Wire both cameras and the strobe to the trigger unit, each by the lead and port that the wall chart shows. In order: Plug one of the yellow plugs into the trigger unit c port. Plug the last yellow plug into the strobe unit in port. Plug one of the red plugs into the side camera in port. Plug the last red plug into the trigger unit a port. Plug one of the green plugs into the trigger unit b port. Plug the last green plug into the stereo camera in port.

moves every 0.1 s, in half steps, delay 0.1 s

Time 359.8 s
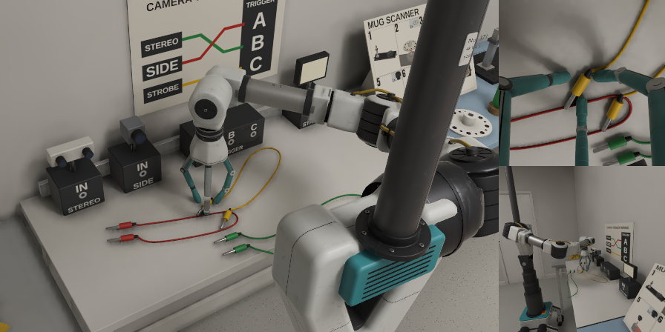C540 R490743505500600500588500453034t500477700i520511699m480511700e578671496

Rt500505500i496498500m504498500
Rt500505500i496498500m505498500
Rt500505500i496498500m504498500
Rt500505500i496498500m504498500
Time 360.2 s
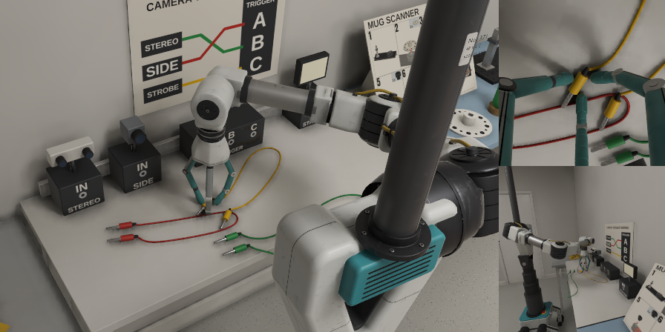C540 R491743504500600500588500453025t500481700i516509699m484509699e579671496

Rt500505500i496498500m504498500
Rt500501500i496497500m504498500
Rt500507497i492495497m508495497
Rt500521492i477486489m522486489
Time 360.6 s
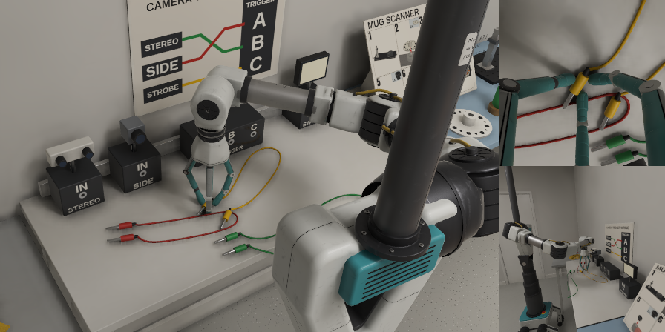C540 R491743504500600500588500453018t500483700i513508700m487508700e579671496

Rt500532486i464478479m536478479
Rt500535484i466477478m535477478
R499498496t500535484
Ri468477480
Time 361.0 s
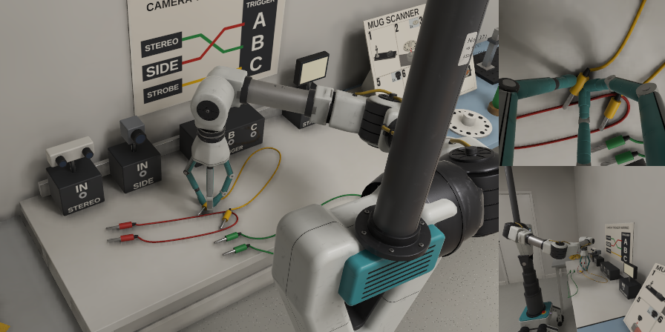C540 R491744504500600500588500453006t500486698i504506696m496506696e579671496

hold
hold
R502498502487500508500t500528488i474481485m526481485
R503500506472500516500t500524491i479484489m521483489
R505502509461500522500t500521492i483486491m518485491
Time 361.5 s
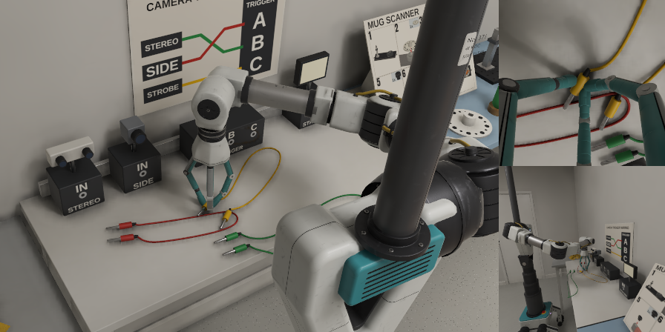C540 R491744504499600497588500453006t500486698i504507696m496507696e580672496

R508504511457500523500t500519494i485487493m515487493
R506504511455500523500t500517494i488488494m514488493
R505508509455500525500t500516495i489489495m513489494
R505510509455500525500i490489495m512489494
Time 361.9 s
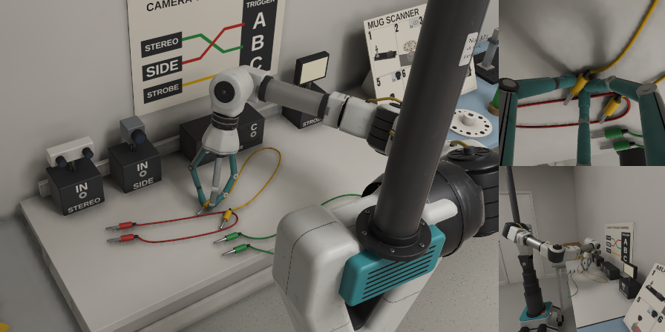C540 R491744505486595473588499453007t500486698i503507696m495507697e584675495

R507512509455500525500t500515495i491489495m511490494
R505514507455500523500i492489496
R505514507457500523500t500514496m511490495
R503512504470500517500i493490497m511491495
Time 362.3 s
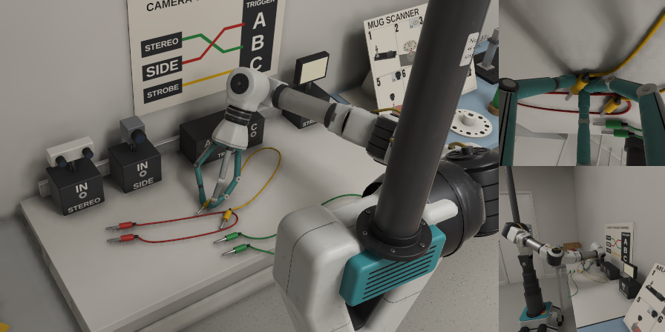C540 R491744505474582450589500454008t500486698i503507696m495507697e585680492

R502508500
R501500496i494490497
R499490496i495489497
R499472496m510491495
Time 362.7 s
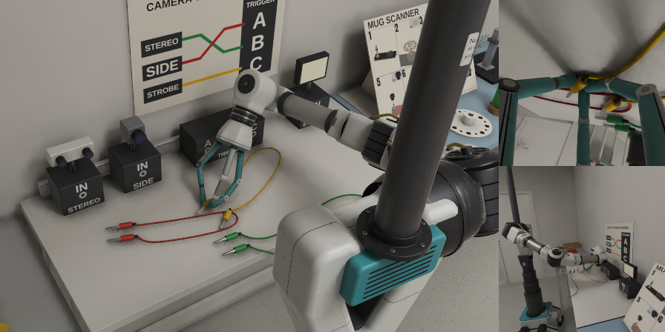C540 R491744505469575442588500453008t500486699i503507697m494507697e583683491

R499458496
R499460496
R499474496i493490495m508491496
hold
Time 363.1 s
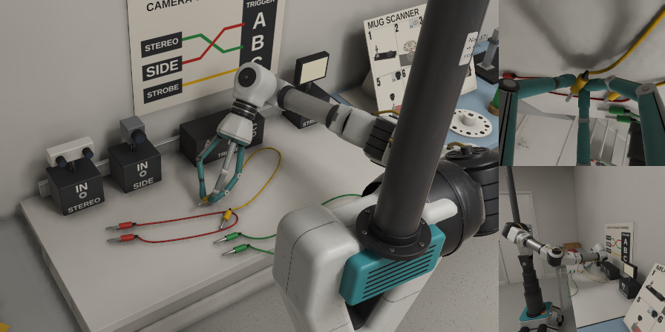C540 R491738505469576442589500453008t500485699i504507697m495506697e584681492

hold
hold
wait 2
R502496498500502498500
R507492505501510492500t500524491i483484490m518485491
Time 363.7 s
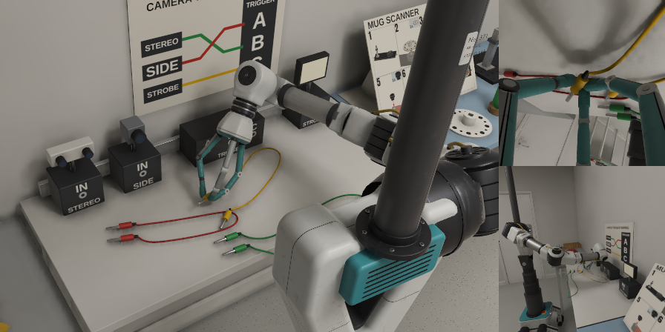C540 R491738505469575442589500453008t500485699i504507696m495506697e584681492

R514488514504522483500t500535484i470476480m531478481
R524482527506536475500t500536483i469476479m531477480
R532476536509550466500i469475480m533477479
R541472544512566460500t500535484
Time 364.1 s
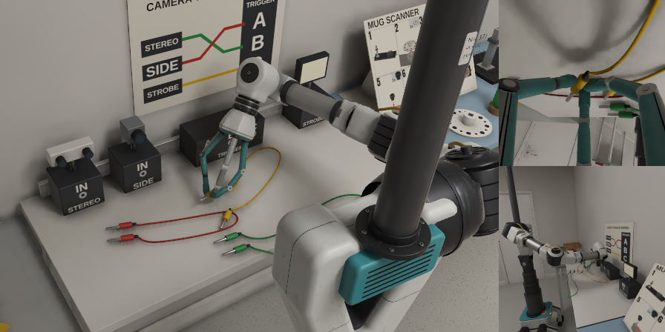C540 R493737508470579446583494445006t500487698i503507696m496507696e587679493

R546468552514578457500
R551468557514586459500
R555470558515590463500
R559476558516592469500
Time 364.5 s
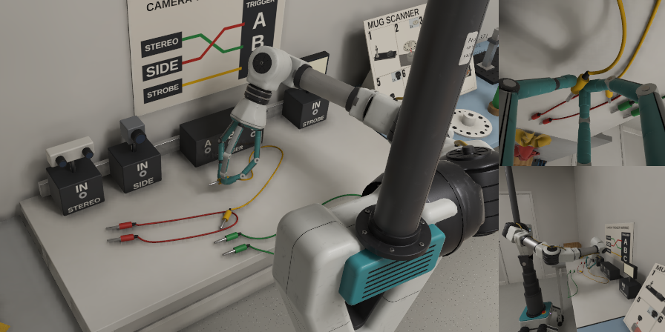C540 R500733517471589464552484416006t500487698i503507696m496507696e597674495

R561480558516594473500
R567488557517596479500
R573494556518598485500
R577502555519598491500
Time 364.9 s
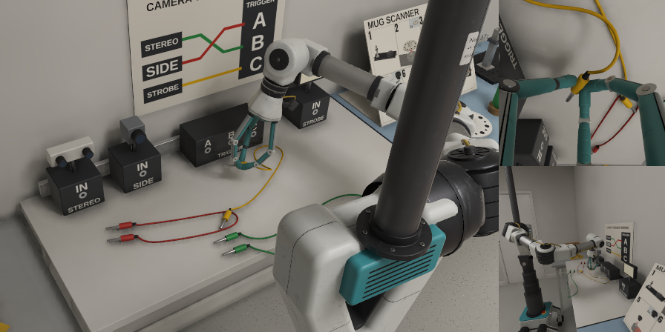C540 R510731529473595488501487401006t500487698i503507696m496507696e608669495

R577506555518598497500
R565510553519592503500
R546510552517584508500
R519510548516570510500
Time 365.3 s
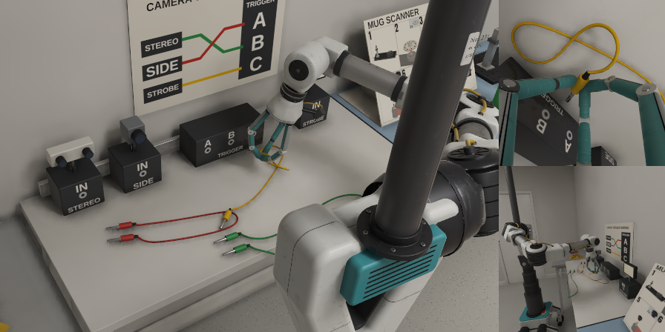C540 R523732540476596512448498415006t500487698i503507696m496507696e620666492

R498508543514558510500
R487506534511544508500
R483504523509532507500
R488502512
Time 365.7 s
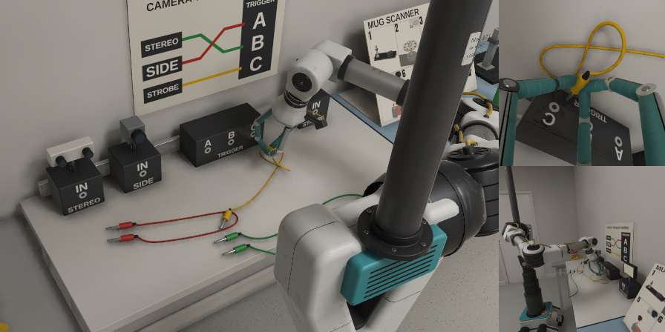C540 R525734549478593529420500440006t500487698i503507696m496507696e621668491

R495498505502510502500
R498498500
hold
hold
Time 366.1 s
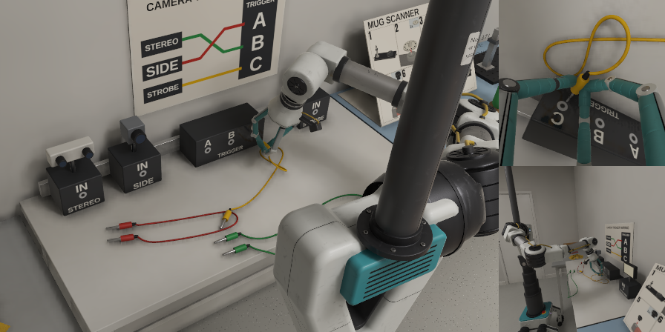C540 R524734551479592532416500445006t500487698i503507696m496507696e620668491

R495498507500498500500
R488498516500496500500
R485498520
R485498518500496500500
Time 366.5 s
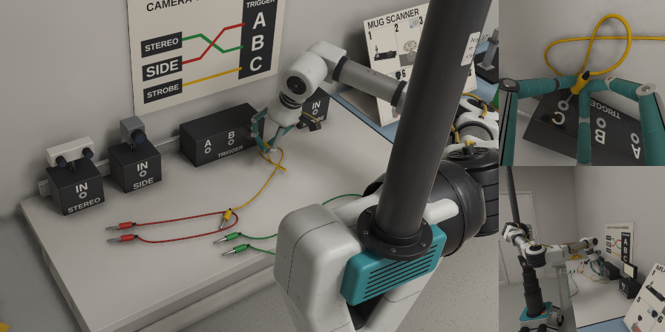C540 R523734552479593531417500444006t500487698i503507696m496507696e619669492

R488498516
R492496513
R493496507
hold
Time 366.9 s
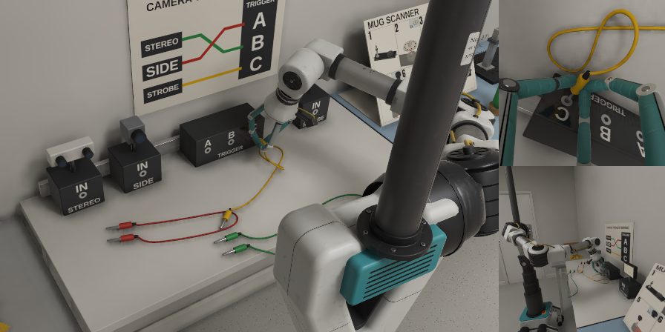C540 R521735556478593531418500443006t500487698i503507696m496507696e616669493

Ri470474480
hold
hold
R494498503
R491498507
